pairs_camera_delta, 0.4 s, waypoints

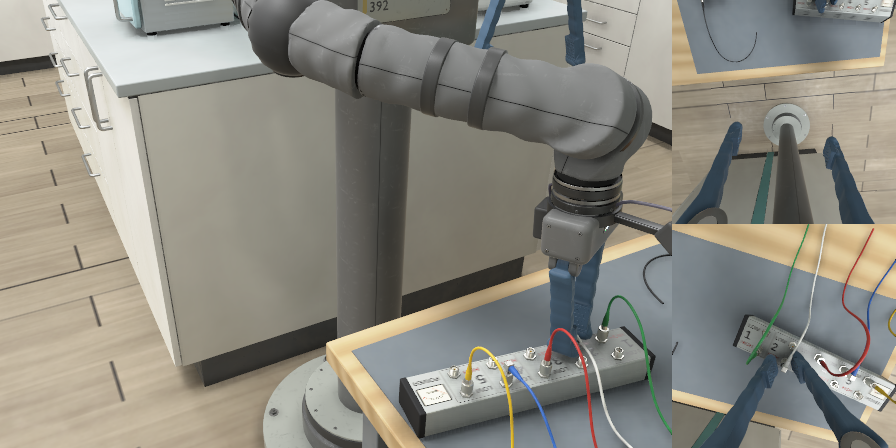R 256 120 745, 7 88 47, -61 41 -67, 20. L 253 -216 901, 1 86 52, -98 11 -17, 124. Camera 546, -1 -86 -52

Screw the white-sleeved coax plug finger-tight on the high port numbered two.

R: position x=-1 y=+0 z=+0 rotation rx=-0.1 ry=-12.6 rz=-7.8 grip=-20
